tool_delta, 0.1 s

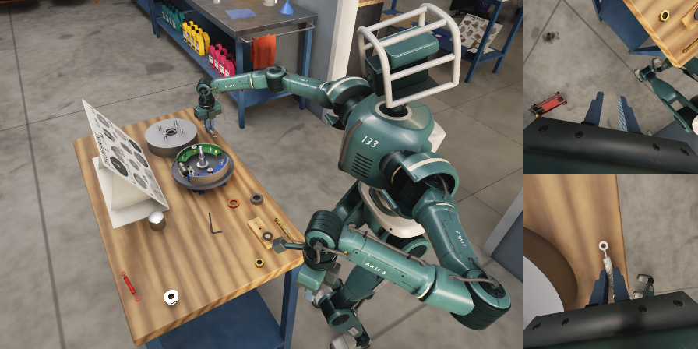R -227 931 1350, 0 100 1, 83 -1 55, 10. L 121 740 441, 0 100 1, 50 -1 87, 26. Base. Camera 947, 0 67 75, 100 -1 0

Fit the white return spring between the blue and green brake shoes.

R480491472501499501491 L500500500
